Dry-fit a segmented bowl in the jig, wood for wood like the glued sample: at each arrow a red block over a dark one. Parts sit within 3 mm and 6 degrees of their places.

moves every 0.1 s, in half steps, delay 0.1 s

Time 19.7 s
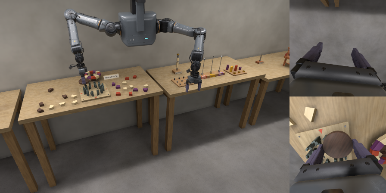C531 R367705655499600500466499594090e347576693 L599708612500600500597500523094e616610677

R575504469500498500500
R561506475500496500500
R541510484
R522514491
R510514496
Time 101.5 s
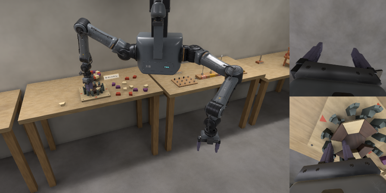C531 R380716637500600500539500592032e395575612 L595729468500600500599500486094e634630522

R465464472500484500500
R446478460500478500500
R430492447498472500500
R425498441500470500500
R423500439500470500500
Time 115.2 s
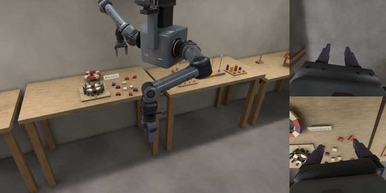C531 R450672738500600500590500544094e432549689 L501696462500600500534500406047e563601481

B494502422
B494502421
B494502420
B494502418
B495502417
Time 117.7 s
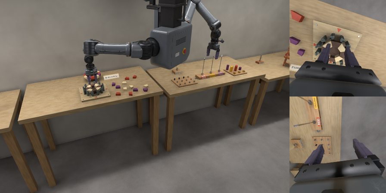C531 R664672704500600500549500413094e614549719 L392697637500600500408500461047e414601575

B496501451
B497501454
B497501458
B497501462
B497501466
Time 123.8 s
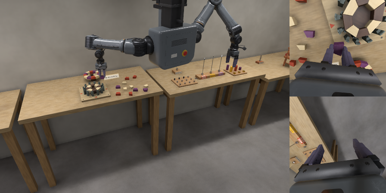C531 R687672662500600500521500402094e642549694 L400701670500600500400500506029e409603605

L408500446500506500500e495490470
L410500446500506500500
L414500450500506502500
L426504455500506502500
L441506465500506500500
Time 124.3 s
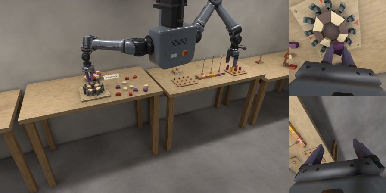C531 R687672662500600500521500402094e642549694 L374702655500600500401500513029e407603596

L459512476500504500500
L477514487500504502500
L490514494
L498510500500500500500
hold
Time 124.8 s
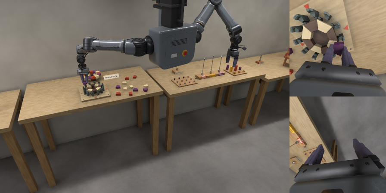C531 R687672662500600500521500402094e642549694 L367705651500600500401500515029e407605596

hold
L500500500
hold
L502502500
L502510498
L504518496
L502524496
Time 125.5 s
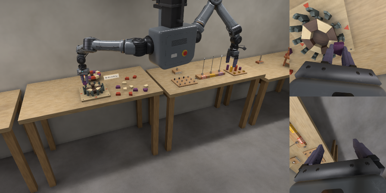C531 R687672662500600500521500402094e642549694 L368707651500600500401500515029e407606596

L500524498
L500520500
L500516500
hold
hold
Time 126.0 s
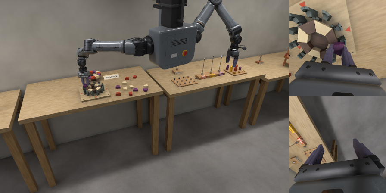C531 R687672662500600500521500402094e642549694 L368712650500600500401500515029e407608597

hold
L500500500500500500510
L500500500500500500506
hold
hold
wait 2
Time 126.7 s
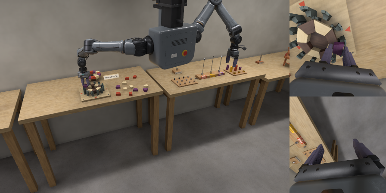C531 R687672662500600500521500402094e642549694 L368712650500600500401500515035e407608597

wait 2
L500486500
L504474502500502500511
L525474513500510500500
L553480526500520500500e500480494
L574488537500528500500e502478504
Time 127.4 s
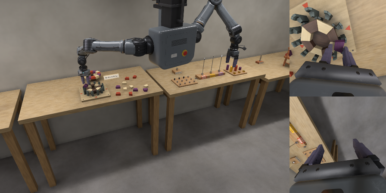C531 R687672662500600500521500402094e642549694 L372707652500600500402500521044e407605596

L586496542500534500500
L590500544500536500500
L592502544498538500500
L592500544500538498500
L592500546500536498500
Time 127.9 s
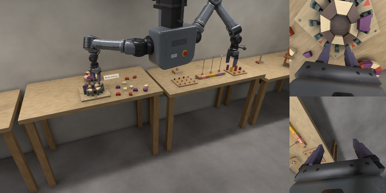C531 R687672662500600500521500402094e642549694 L396706664500600500415500552046e408603601

L590500544500536500500e510490544
L590502546500538500500
L590504544500536500500
L590508542500536498500
L590512544500536498500
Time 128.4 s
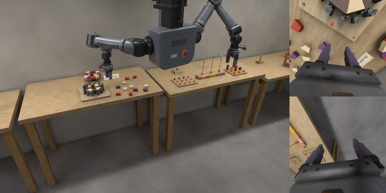C531 R687672662500600500521500402094e642549694 L419707676499600500435500576046e411601612

L588516544500536500500e529502569
L584524542500538500500
L578532539500538500500
L561540529500536500500
L541542520500534500500
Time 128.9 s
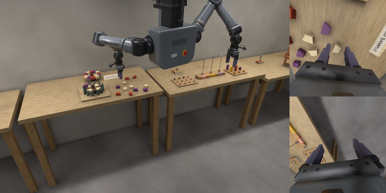C531 R687672662500600500521500402094e642549694 L443713687500600500467500594046e419604630

L522538511500528500500
L510530504502520500500
L502520500502510498500
L498510498500504498500
L498504500500502500500
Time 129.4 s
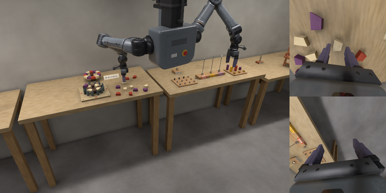C531 R687672662500600500521500402094e642549694 L449722690500600500489500599046e423609636

hold
hold
hold
L502510500
L502522500
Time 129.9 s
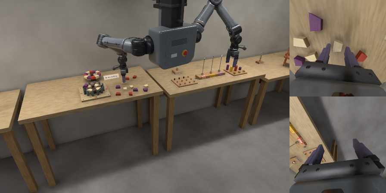C531 R687672662500600500521500402094e642549694 L449723690500600500490500599046e423609636

L502522500
L500514500e506500508
Le504496506
hold
hold
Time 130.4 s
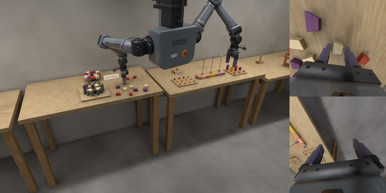C531 R687671662500600500521500402094e642549694 L449727690500600500490500599046e424611638

L500502500500500500475
hold
hold
hold
hold
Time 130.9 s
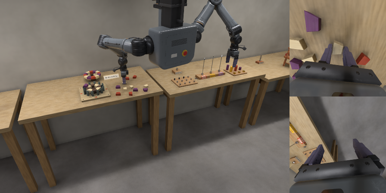C531 R687672662500600500521500402094e642549694 L449727690500600500490500599030e424611638

hold
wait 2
L500486500
L500470498
L494448496500494500500
L488434489500486500500
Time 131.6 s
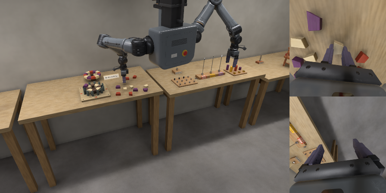C531 R687672662500600500521500402094e642549694 L450724690500600500490500599029e423609637

L475424475500480500500
L462426460498476500500
L446442446498476500500e465460428
L437460435500476500500
L433478427500474500500
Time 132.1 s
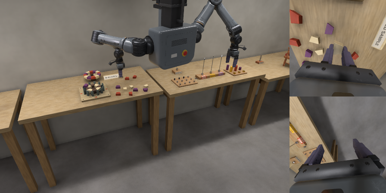C531 R687672662500600500521500402094e642549694 L439704680500600500469499595029e413597618

L429490425498474500500
L429498427498476500500
L429500429500476500500e484502415
L429500427500476500500e488502411
L429500427500476500500
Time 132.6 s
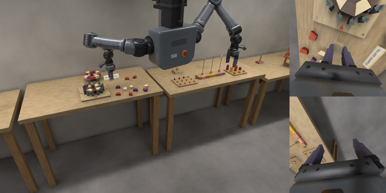C531 R687671662500600500521500402094e642549694 L420701659500600500447500585029e407598592

L431502429500474500500e498522416
L433500431500474500500e502522420
L443502439498476500500e505518440
L454506454500476502500e506514456
L469512469500480502500e503506472
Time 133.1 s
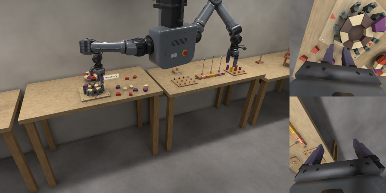C531 R687672662500600500521500402094e642550694 L402702640500600500428500570029e408603573

L483514483500488500500e502506492
L492514494500494500500e500504498
L498510498500496500500
hold
hold
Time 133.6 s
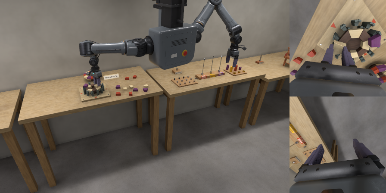C531 R687671662500600500521500402094e642549694 L398705637500600500422500563029e408604572

hold
L500510500
L500520500500498500500
L500526500
L500524502
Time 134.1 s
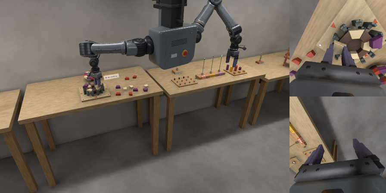C531 R687672662500600500521500402094e642549694 L398708637500600500421500562029e408605573

L500520500
L500514500e500512502
L500508500e498512498
hold
hold
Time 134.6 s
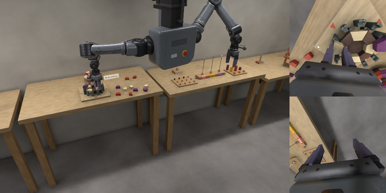C531 R687672662500600500521500402094e642549694 L398712637500600500422500562029e408607574

L500504500500500500510
L500504500500500500506
hold
hold
hold
L500498500
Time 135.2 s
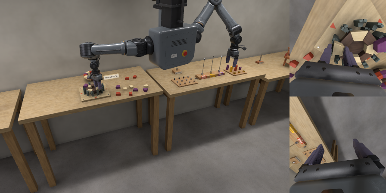C531 R687672662500600500521500402094e642549694 L398712637500600500422500562035e408607574

hold
hold
L500490500
L504478500500502500511
L520474501500510500500
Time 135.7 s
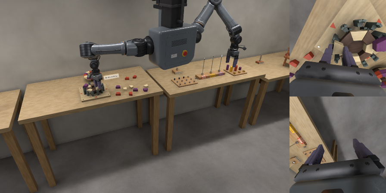C531 R687672662500600500521500402094e642549694 L399711637500600500422500562035e408607573

L542478502500518500500
L562486501500524500500
L576494501500530500500
L582500502500532500500
L584504502500532500500
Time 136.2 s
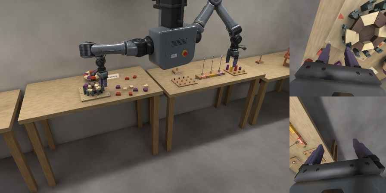C531 R687672662500600500521500402094e642549694 L416707638500600500439500579046e408606572

L582510502500532500500
L578518503500532500500e494502536
L572530503498532498500e492502546
L562538503500534498500
L544544500500532500500
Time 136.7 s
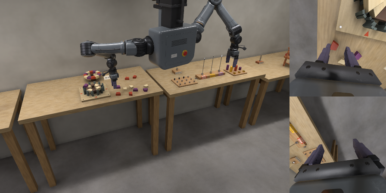C531 R687672662500600500521500402094e642549694 L437713639500600500467500595046e407608582

L526546499500530500500
L512536501500526500500
L504526500500518500500
L500516500500510500500e500516498
L500508500e498514490
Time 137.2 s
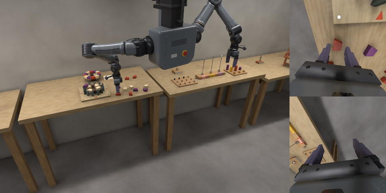C531 R687672662500600500521500402094e642549694 L441722638500600500487500599046e407611587

hold
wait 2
L500500500
L500502500
L498512500
L498522498
